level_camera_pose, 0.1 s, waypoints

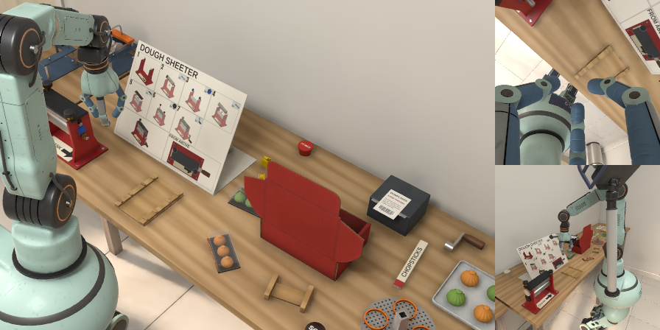R -366 980 1226, 0 100 0, 91 0 -41, 35, tips 0 -32 146, 20 11 147, -19 11 146. Base. Camera 2076, 0 69 73, 100 0 0
R408745557500600500591500459035t500500500i500500500m500500500 B500500500

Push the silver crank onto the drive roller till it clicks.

R409745557500600500592500460036t500500499m501501500 B496486497
